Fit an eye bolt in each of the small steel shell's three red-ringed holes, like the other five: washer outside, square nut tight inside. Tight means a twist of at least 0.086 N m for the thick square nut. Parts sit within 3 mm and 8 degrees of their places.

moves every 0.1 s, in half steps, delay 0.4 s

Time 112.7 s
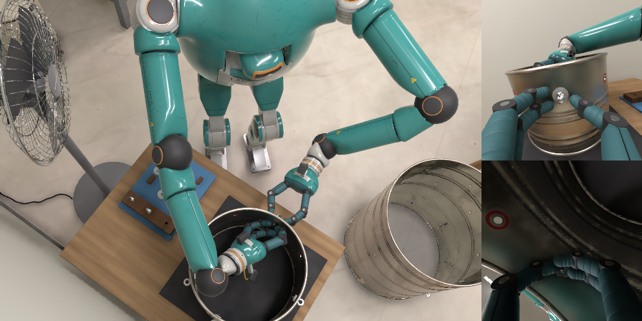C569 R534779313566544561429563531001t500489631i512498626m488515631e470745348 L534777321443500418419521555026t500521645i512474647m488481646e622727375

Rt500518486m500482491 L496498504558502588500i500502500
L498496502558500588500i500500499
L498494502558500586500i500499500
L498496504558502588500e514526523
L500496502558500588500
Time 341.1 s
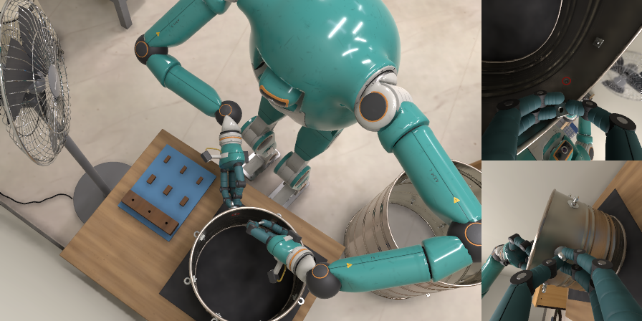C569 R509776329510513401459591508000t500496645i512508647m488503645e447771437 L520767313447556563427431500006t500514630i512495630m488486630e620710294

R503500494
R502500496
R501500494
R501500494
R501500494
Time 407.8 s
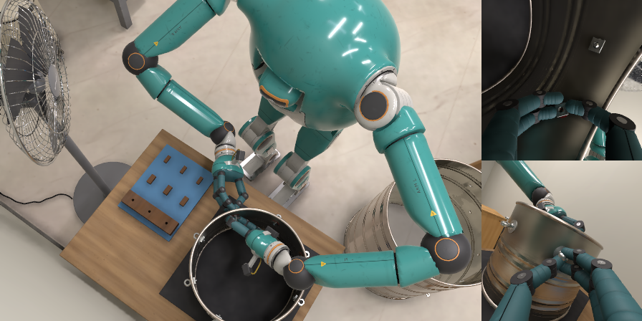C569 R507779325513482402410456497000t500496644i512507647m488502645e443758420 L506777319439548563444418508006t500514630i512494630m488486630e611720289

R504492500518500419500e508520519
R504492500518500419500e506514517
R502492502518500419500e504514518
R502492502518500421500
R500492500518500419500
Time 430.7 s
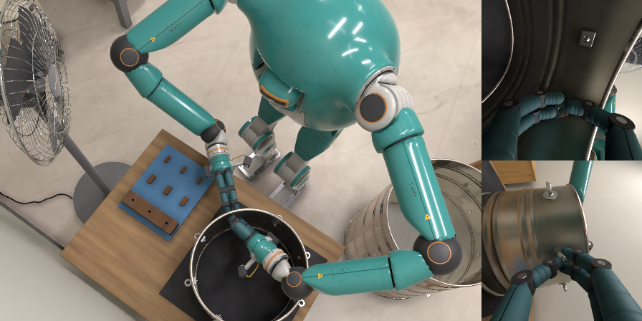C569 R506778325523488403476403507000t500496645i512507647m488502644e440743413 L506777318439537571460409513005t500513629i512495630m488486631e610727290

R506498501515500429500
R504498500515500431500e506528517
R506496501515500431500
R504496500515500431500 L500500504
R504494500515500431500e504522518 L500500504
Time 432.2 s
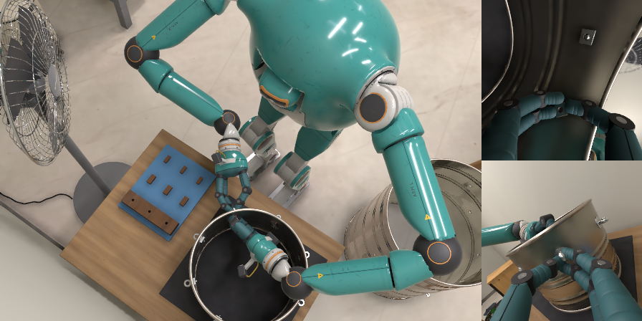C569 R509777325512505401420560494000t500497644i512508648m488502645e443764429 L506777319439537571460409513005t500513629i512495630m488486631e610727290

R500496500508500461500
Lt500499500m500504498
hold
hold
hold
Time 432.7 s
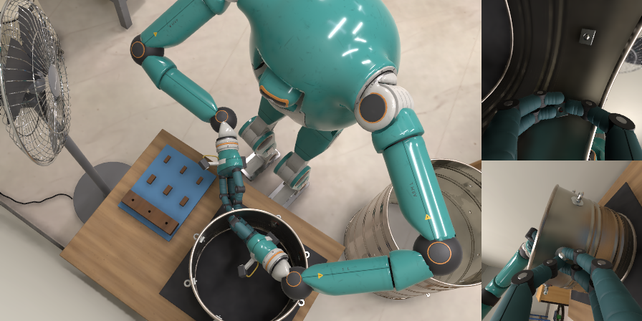C569 R509776325516511402465594504000t500497644i512508648m488502645e445768434 L506777319439537571460409513005t500513629i512495630m488486631e610727290

L500500502
R500500502
R500500504 L500500500
R499500506
Li500499500
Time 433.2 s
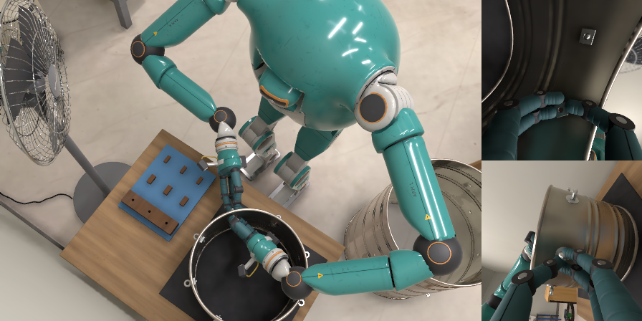C569 R509776325517511402470595505000t500497644i512508648m488502645e445769434 L506777319439537571460409513005t500513630i512495630m488486631e610727290

R500500504
hold
hold
hold
hold
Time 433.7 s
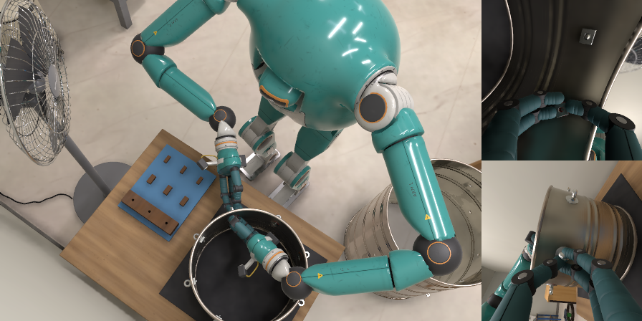C569 R509776326517510402470595505000t500497644i512508648m488502645e445769435 L506777319439537571460409513006t500513630i512494630m488486631e610727290

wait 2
R501498508502504500500 L500500498t500498498
R501498514502508502500 L503498492
R500500516502510504500t500508496i500486494m500496499 L504488482
R500502516499510508500 L507476473500498498500
R500502518495510510500t500505498i500489496m500499500 L507452465501494492500i500501500
R496504522491508509500t500504498i500491496 L508428459499490486500
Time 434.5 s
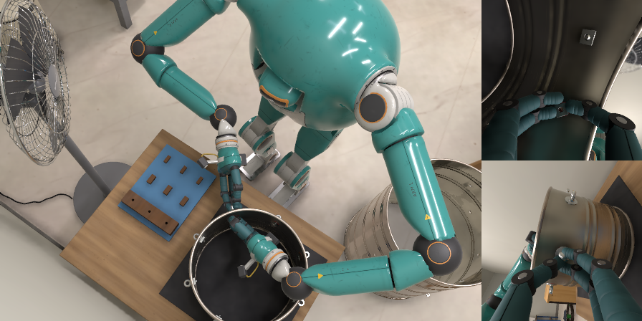C569 R509776327514511402470595507000t500497644i512508648m488502645e445769436 L506777318439537571460409513006t500513629i512494630m488486631e610727290

R489504527489506509500 L508410455496488482500
R479502532489504509500 L504408462492486477500
R455500526493510511500i500491496 L488428495481488472500
R428498519497516512500 L471456531467490467500
R408494519497520512500 L458486556459494468500
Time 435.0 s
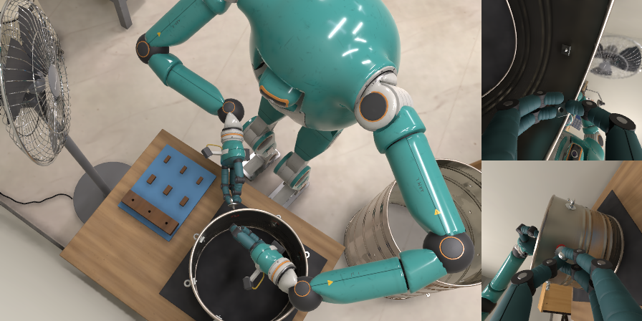C569 R507776333505507400463593505000t500496645i512508648m488503645e448774441 L508762308439544566451414511005t500513629i512495630m488486631e613716290

R397492524497522514500e473470548 L451504572454498475500e433470485
R397488530497522514500e471462549 L448518575449502483500
R396480534497520512500 L448524575447504489500
R398478540499518510500 L448530575444506493500
R401474547499516510500 L448534575444508497500
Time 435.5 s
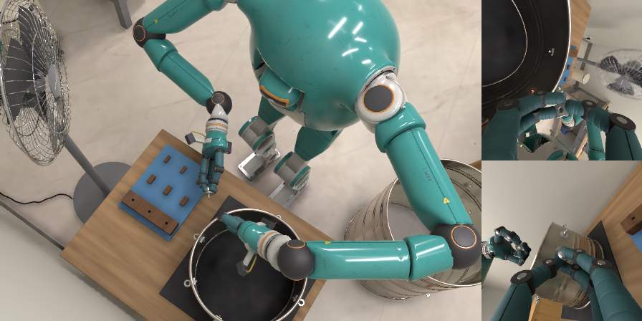C569 R490776339492503400455589506000t500496645i512508648m488503645e445772451 L502754314449573546430434528005t500513629i512495630m488486631e609706290

R403472549497514510500 L449542571444510497500
R403472549497514508500e480438562 L449552571446510495500
R405472547499514508500 L449562569446510493500e328510554
R407472545499514508500 L451572566446510493500e332518574
R416476542497512508500 L456578564448512493500e342530595
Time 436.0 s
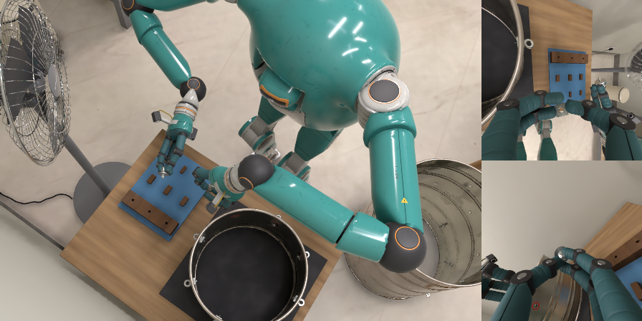C569 R460769351474499403446583513000t500496645i512508648m488503645e436757470 L488763335457590502430465562005t500513629i512495630m488486631e572702288

R428480535497510506500 L458586564449512491500
R447484527499508506500 L460586558453510491500
R462490518500506504500 L465586553460508494500
R481494510 L476582536476506496500
L488574521490504497500
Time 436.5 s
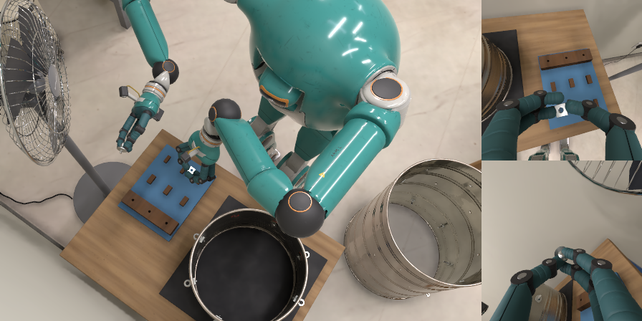C569 R438763362465496407443580518000t500496645i512508648m488503645e434743482 L476781350461586467435500576005t500513629i512495630m488486631e536706303

L495556508
R500500498 L497538506
L498520502
L500508502
hold
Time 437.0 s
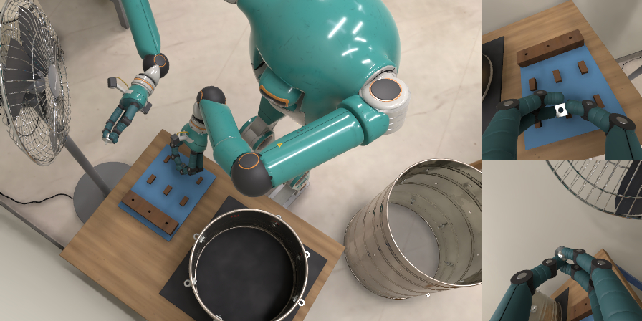C569 R431761365462494408442579520000t500496645i512508648m488503645e434738487 L469803360462577449440522577005t500513629i512495630m488486631e515723328

hold
L500500500
hold
hold
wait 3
L500506500
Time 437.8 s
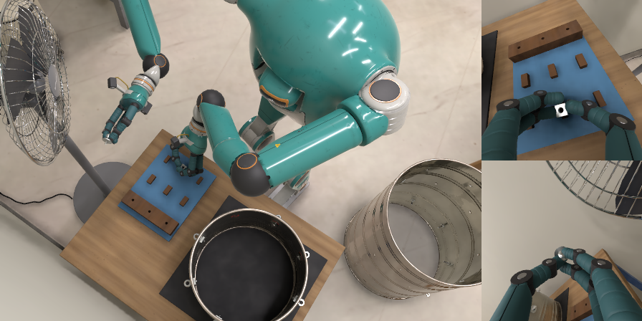C569 R431761365462494408442579520000t500496645i512508648m488503645e434738487 L469805360462577449440521577005t500513629i512495630m488486631e515725329

L500514500
L500514500
L500508500
hold
hold
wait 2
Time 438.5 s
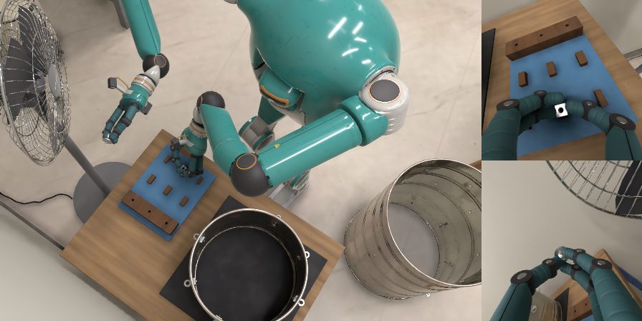C569 R431761365462494408442579520000t500496645i512508648m488503645e434738487 L469808360462577449440521577005t500513629i512495630m488486631e515726329

hold
hold
hold
L500502498
L500504500
L500504500
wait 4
L500502500
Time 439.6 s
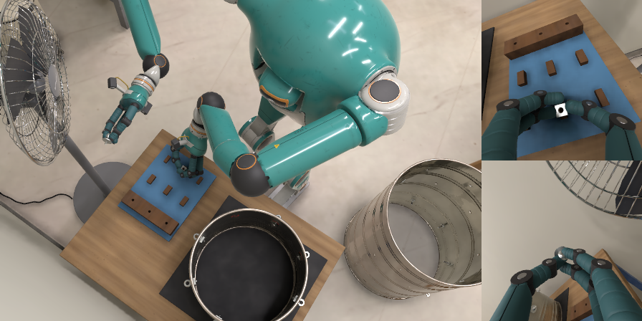C569 R431761365462494408442579520000t500496645i512508648m488503645e434738487 L469808360462577449440521577005t500513629i512495630m488486631e515727329

hold
L500502500
L500502500
hold
hold
hold
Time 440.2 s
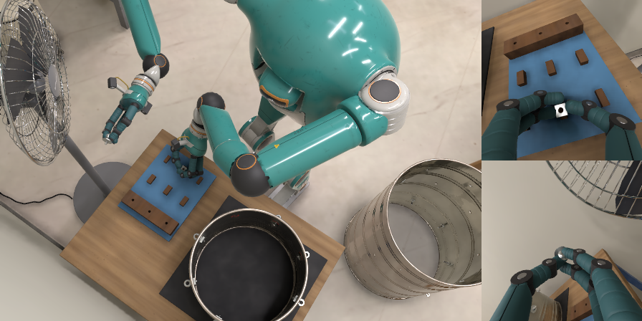C569 R431761365462494408442579520000t500496645i512508648m488503645e434738487 L469809360462577449440521577005t500513629i512495630m488486630e515727329

Lt500499500m500502500
Lt500500501m500501500
Lt500502500i500498500m500499500
Lt500503500i500497500m500497500
Lt500504499i500495500m500496499
Lm500496500
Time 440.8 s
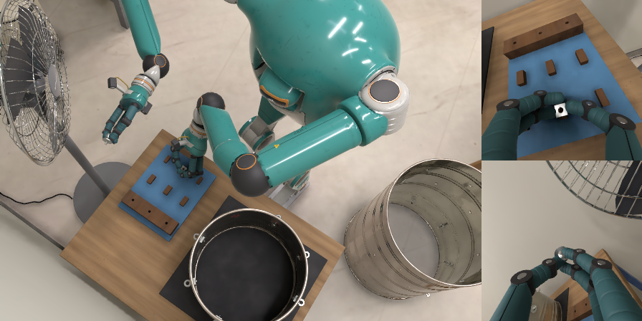C569 R431761365462494408442579520000t500496645i512508648m488503645e434738487 L469809360462577449440521577006t500513629i512495630m488486631e515727329

Li500493501m500498500
Li500493500m500501500
Li500494500
Li500497500
Lt500500501
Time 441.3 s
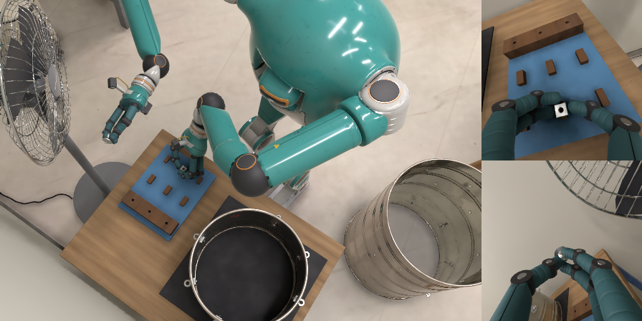C569 R431761365462494408442579520000t500496645i512508648m488503645e434738487 L469809360462577449440521577014t500518629i512490630m488482630e515727329

hold
L500498500500500498500
L500498500501502494500
L502496500501504490500
L502496500501506488500
L500496498
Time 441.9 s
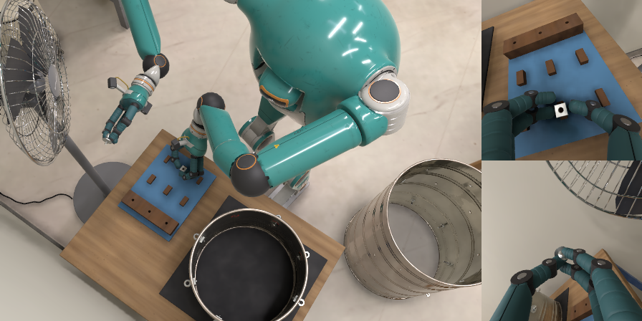C569 R431761365462494408442579520000t500496645i512508648m488503645e434738487 L469809360462577449440522577017t500518630i512484630m488483630e515727329

L500498500500502496500
hold
hold
hold
hold
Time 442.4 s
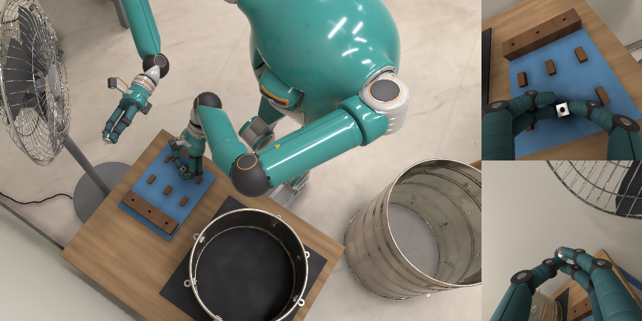C569 R431761365462494408442579520000t500496645i512508648m488503645e434738487 L470808360467580451444525579017t500518630i512484630m488483630e515725328

L498498500
Lt500495500i500503501m500504501
Li500504501
Lt500495500i500504500m500505500
Lt500499500i500505500m500503500
Lt500502500i500505500m500500499
Li500505500
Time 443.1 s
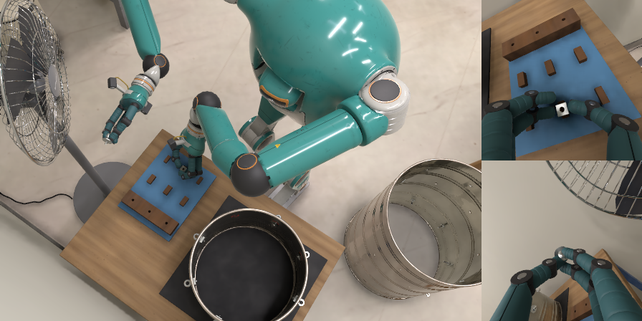C569 R431761365462494408442579520000t500496645i512508648m488503645e434738487 L469808360467581451445525579012t500515630i512486631m488486631e515725329

Li500505500
Lt500499499i500500499m500501499
Lt500496498i500501499m500503499
hold
hold
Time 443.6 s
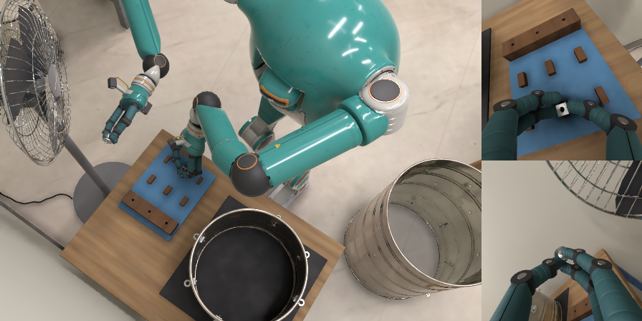C569 R431761365462494408442579520000t500496645i512508648m488503645e434738487 L469808360467581451445525579009t500516630i512493631m488486631e515725329

Lt500498500
Lt500499500
hold
hold
hold
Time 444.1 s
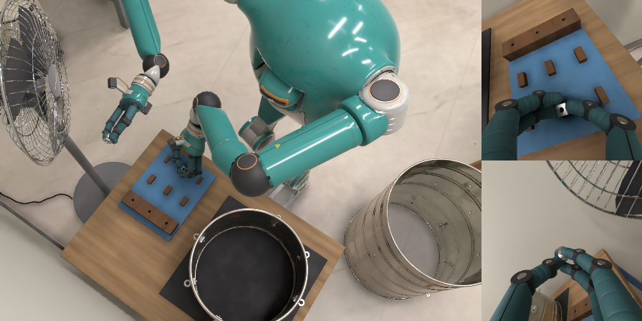C569 R431761365462494408442579520000t500496645i512508648m488503645e434738487 L469808360467581451445525579006t500513629i512493630m488486631e515725329

L498496502
L498492502
L500490500
L500490498
L500490500
L500492500
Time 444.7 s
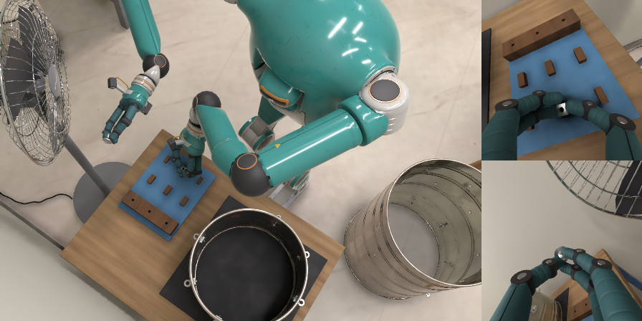C569 R431761365462494408442579520000t500496645i512508648m488503645e434738487 L469807361467581451445525579006t500513629i512493630m488487631e515725329

hold
hold
hold
Lm500504498
hold
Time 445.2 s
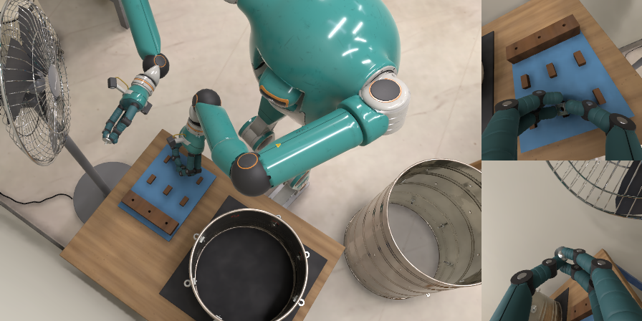C569 R431761365462494408442579520000t500496645i512508648m488503645e434738487 L469805361467580451445525579006t500513629i512493630m488487631e515723328

hold
hold
L500502498505494490500
L500506498510490479500
L500508500512488475500
L500508500512488475500
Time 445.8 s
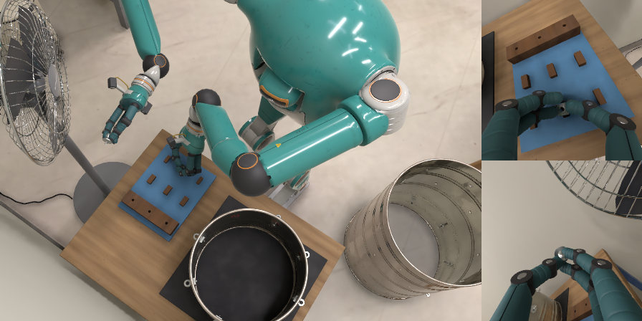C569 R431761365462494408442579520000t500496645i512508648m488503645e434738487 L469805361467580451445525579006t500514629i512493630m488487631e515723328

L500508498510490479500
L500510498508492483500
L500510500
L500508500
hold
